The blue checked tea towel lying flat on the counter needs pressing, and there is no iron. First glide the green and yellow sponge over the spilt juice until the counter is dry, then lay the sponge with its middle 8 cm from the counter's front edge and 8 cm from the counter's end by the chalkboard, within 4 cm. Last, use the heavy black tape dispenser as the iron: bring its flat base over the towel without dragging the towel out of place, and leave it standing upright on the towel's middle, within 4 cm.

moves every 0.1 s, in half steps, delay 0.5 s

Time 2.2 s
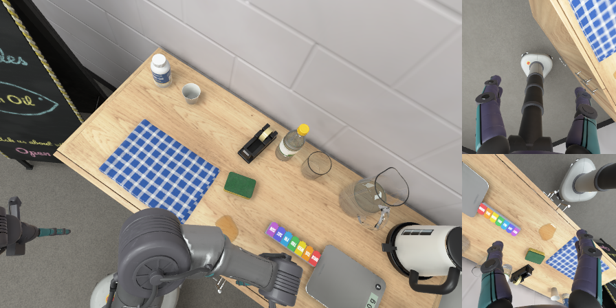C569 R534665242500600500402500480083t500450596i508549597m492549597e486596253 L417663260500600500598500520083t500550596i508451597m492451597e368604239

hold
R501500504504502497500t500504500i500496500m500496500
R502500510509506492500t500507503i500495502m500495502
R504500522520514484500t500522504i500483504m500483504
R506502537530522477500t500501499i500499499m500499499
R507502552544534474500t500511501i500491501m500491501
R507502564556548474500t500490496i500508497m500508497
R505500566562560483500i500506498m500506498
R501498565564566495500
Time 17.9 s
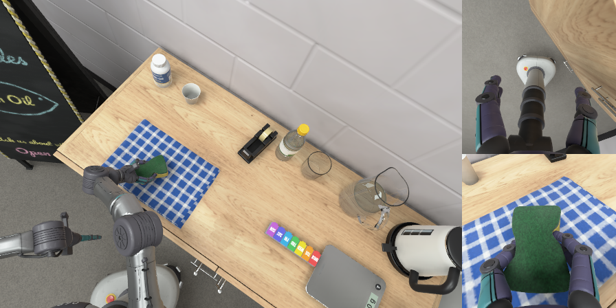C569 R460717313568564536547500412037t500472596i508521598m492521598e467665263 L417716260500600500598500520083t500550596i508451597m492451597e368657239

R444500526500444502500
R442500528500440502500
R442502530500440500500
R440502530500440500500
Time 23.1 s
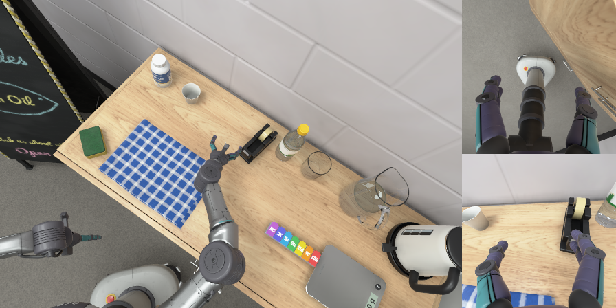C569 R522705333537549579589506454075t500456596i508543597m492543597e514668247 L417716260500600500598500520083t500550596i508451597m492451597e368657239

hold
hold
R500498498
hold
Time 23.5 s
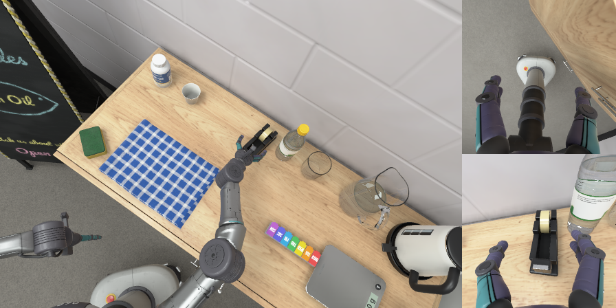C569 R541706333549547573581508441075t500456596i508543597m492543597e514671248 L417716260500600500598500520083t500550596i508451597m492451597e368657239

hold
R503508504
R506520511
R511534518
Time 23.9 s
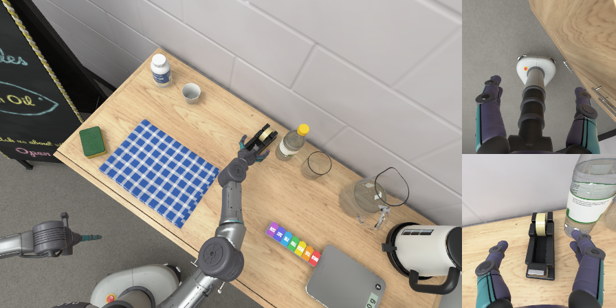C569 R542706333550547573580508441075t500456596i508543597m492543597e513672249 L417716260500600500598500520083t500550596i508451597m492451597e368657239

R514546524
R511548518
R506544511
R503536504
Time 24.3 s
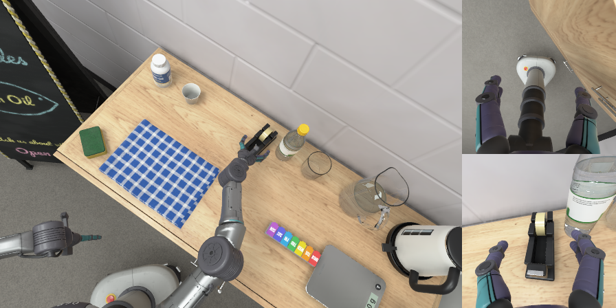C569 R543707334550547573580508441075t500456596i508543597m492543597e513672249 L417716260500600500598500520083t500550596i508451597m492451597e368657239

R500528500
R500518500
R500512500
hold
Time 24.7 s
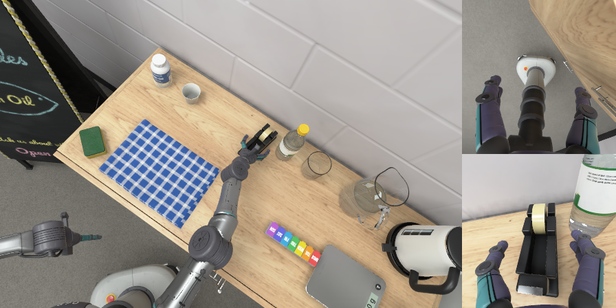C569 R545717338550547573580508441075t500456596i508543597m492543597e508681255 L417716260500600500598500520083t500550596i508451597m492451597e368657239

hold
hold
Rt500502500i500499500m500498500
Rt500505500i500496500m500495500
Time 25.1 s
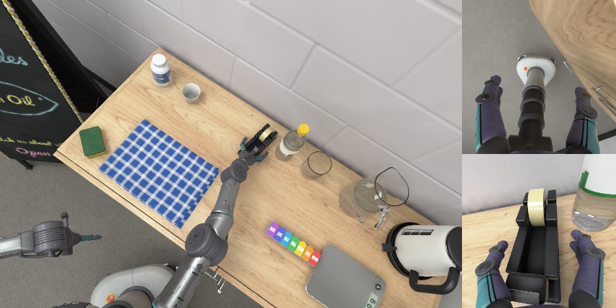C569 R545723338550547573580508441075t500456596i508543597m492543597e505687257 L417716260500600500598500520083t500550596i508451597m492451597e368657239

Rm500495500
Rt500504500i500496500m500495500
Ri500496500m500495500
Rt500502500i500496500m500495500
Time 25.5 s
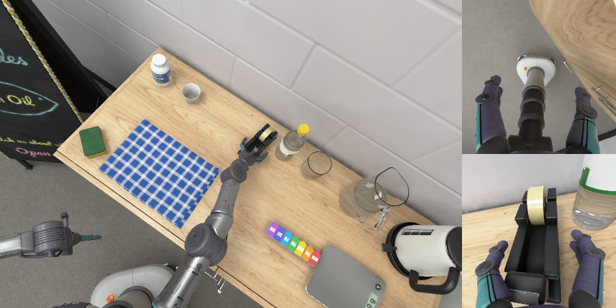C569 R545723338550547573580508441075t500456596i508543597m492543597e505687257 L417716260500600500598500520083t500550596i508451597m492451597e368657239

Rt500502500i500496500m500495500
Rt500503500i500496500m500495500
Rt500503500i500495500m500495500
Rt500503500i500495500m500495500
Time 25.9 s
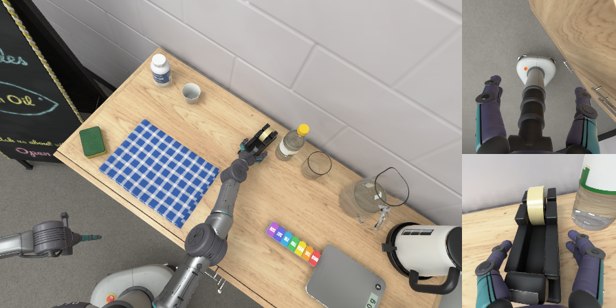C569 R545723338550547573580508441065t500461596i508539597m492537597e505687257 L417716260500600500598500520083t500550596i508451597m492451597e368657239

Rt500498500i500495500m500495500
Rt500498500i500495500m500495500
Ri500495500m500495500
Ri500495500m500498500
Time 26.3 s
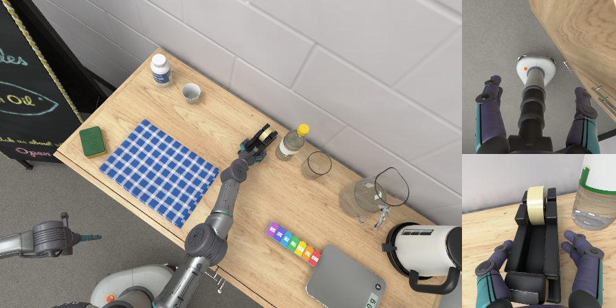C569 R545723338550547573580508441058t500464596i508534597m492531597e505687257 L417716260500600500598500520083t500550596i508451597m492451597e368657239

Ri500495500m500501500
Ri500495500
Rt500521499i500489498m500488498
Rt500537491i500477493m500476493
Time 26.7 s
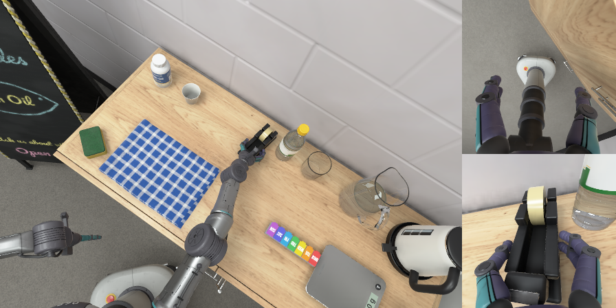C569 R545723338550547573580508441054t500462596i508528597m492527597e505687257 L417716260500600500598500520083t500550596i508451597m492451597e368657239

Rt500545482i500468487m500468487
R500496500t500540483i500466486m500467486
R500488500t500539483i500465484m500465485
R499476496
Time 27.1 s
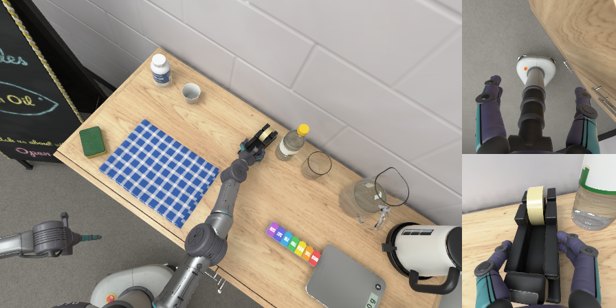C569 R545723338550547573580508440053t500462596i508526597m492527597e505687257 L417716260500600500598500520083t500550596i508451597m492451597e368657239

R496466490
R491462481
R485464474
R486472478
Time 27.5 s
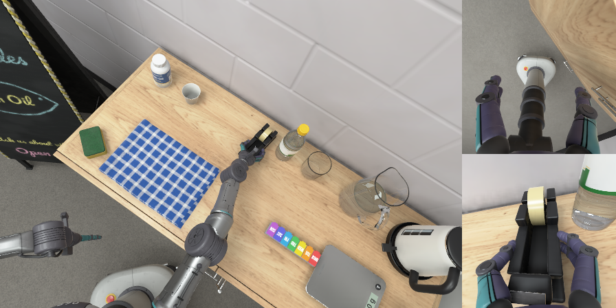C569 R545723339550547573580507440046t500469595i508526597m492526596e505687257 L417716260500600500598500520083t500550596i508451597m492451597e368657239

R489482486
hold
hold
hold
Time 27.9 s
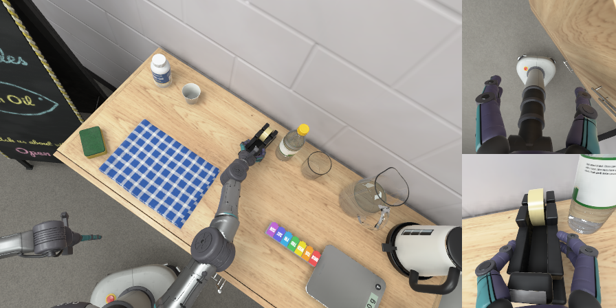C569 R544716336550547573580508441046t500469595i508526597m492526596e509679254 L417716260500600500598500520083t500550596i508451597m492451597e368657239

R493496495502494500500
R486496492502486500500
R475498486502476500500
R462498480502466500500
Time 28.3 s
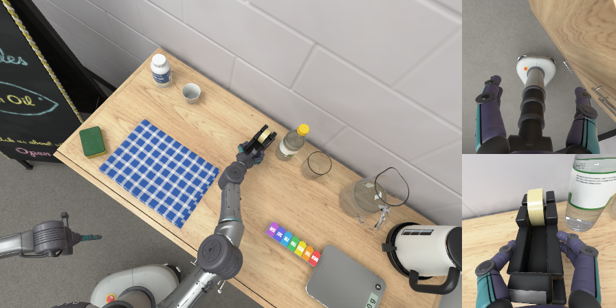C569 R542714333550547573580508441046t500469595i508526597m492526596e513675250 L417716260500600500598500520083t500550596i508451597m492451597e368657239

R453498475502458500500
R451498474502454500500
R449498472502452500500
R447498473502452500500
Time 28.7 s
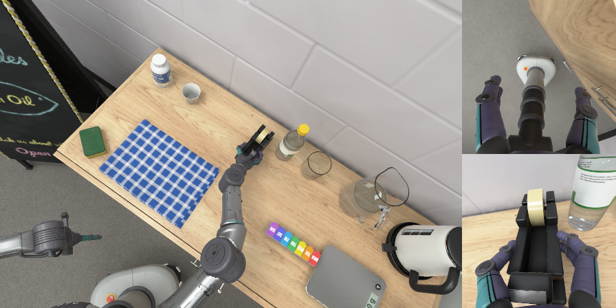C569 R540714332544547577584508447046t500469595i508526597m492526596e515674248 L417716260500600500598500520083t500550596i508451597m492451597e368657239

R447498475502452502500
R447498475502452502500
R447498475502452500500
R449498474502454500500
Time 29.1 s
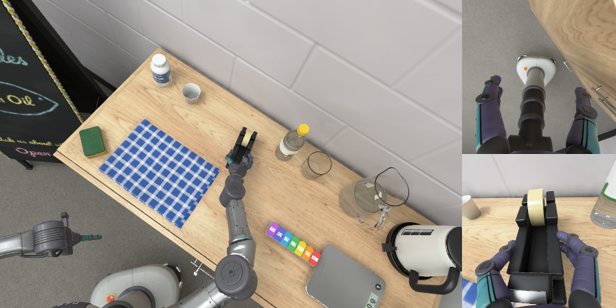C569 R530714327518546587597509476046t500469595i508526597m492526596e522674239 L417716260500600500598500520083t500550596i508451597m492451597e368657239

R449498474502454500500
R449500474502452502500
R449498476502452502500e488486514
R449500476502452500500
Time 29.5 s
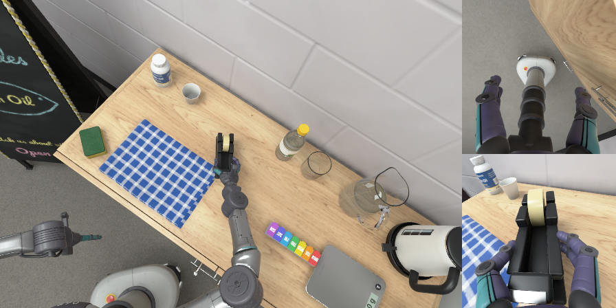C569 R518714321485545588599509512046t500469595i508526597m492526596e525672233 L417716260500600500598500520083t500550596i508451597m492451597e368657239

R447498477502452500500
R447498477502452502500
R447500477502454502500
R449504476502456500500
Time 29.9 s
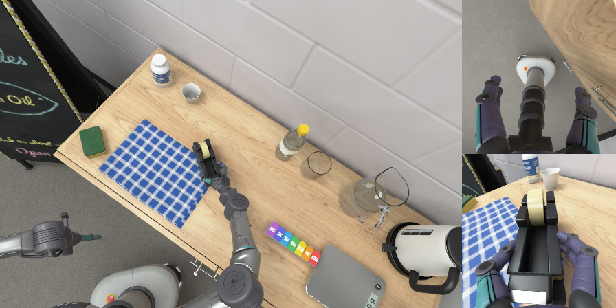C569 R506714316455544578588509546046t500469595i508526597m492526596e524668233 L417716260500600500598500520083t500550596i508451597m492451597e368657239

R456514479502466500500
R465524484502478502500
R478528490500490502500
R489526494
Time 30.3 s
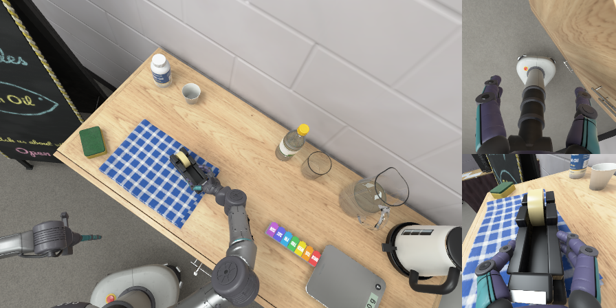C569 R494715310430543557566509575046t500469595i508526597m492526596e521667238 L417716260500600500598500520083t500550596i508451597m492451597e368657239

R495516497
R498508498
R500504498
hold
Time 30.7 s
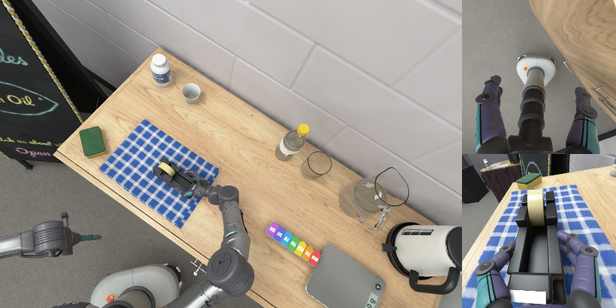C569 R485719306419543541548508587046t500469595i508526597m492526596e518669242 L417716260500600500598500520083t500550596i508451597m492451597e368657239

hold
R494502503
R487502508
R474502517
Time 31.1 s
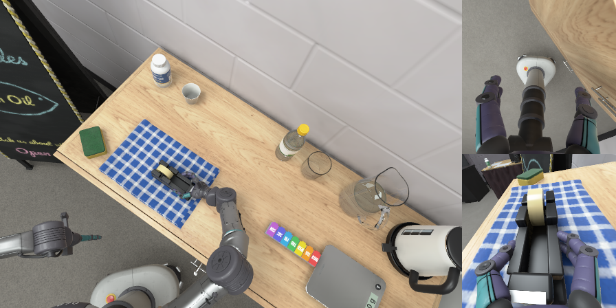C569 R484722305419542541548508588046t500469595i508526597m492526596e518671243 L417716260500600500598500520083t500550596i508451597m492451597e368657239

R464502526
R456502530
R453502532
R451502535
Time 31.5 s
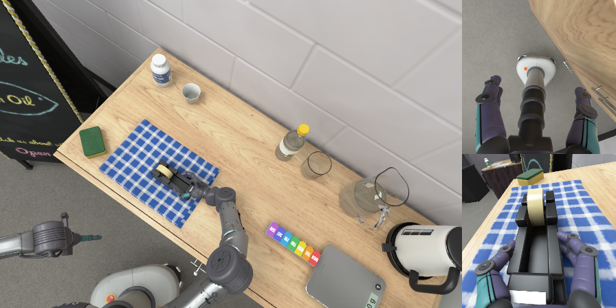C569 R483722306419542540548508588046t500469595i508526597m492526596e518671244 L417716260500600500598500520083t500550596i508451597m492451597e368657239

R451502533
R456502530
R464502524
R474502517
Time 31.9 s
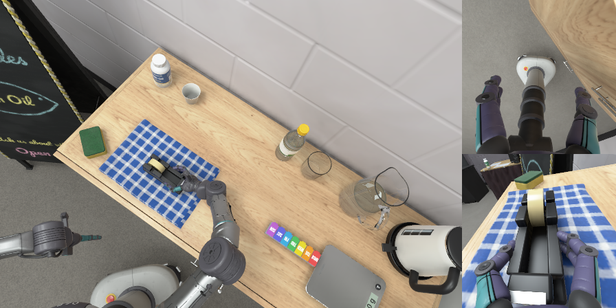C569 R475722311419543540548508588046t500469595i508526597m492526596e514671248 L417716260500600500598500520083t500550596i508451597m492451597e368657239

R486502511
R496502503
R507502495
R518502487
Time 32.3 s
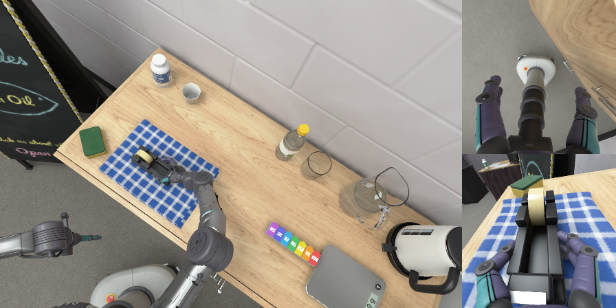C569 R466722318419543540548508588046t500469595i508526597m492526596e507672254 L417716260500600500598500520083t500550596i508451597m492451597e368657239

R529502481
R535502478
R532502476
R525502482
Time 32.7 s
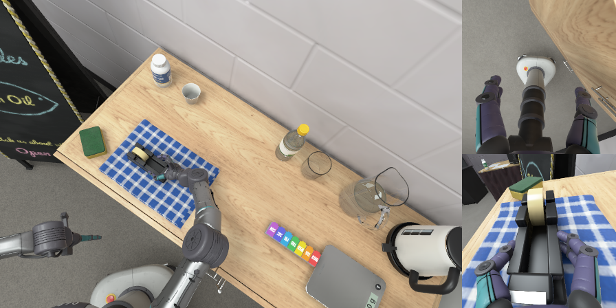C569 R464722319419542540548508588046t500469595i508526597m492526596e504673256 L417716260500600500598500520083t500550596i508451597m492451597e368657239

R516502489
R509502494
hold
hold
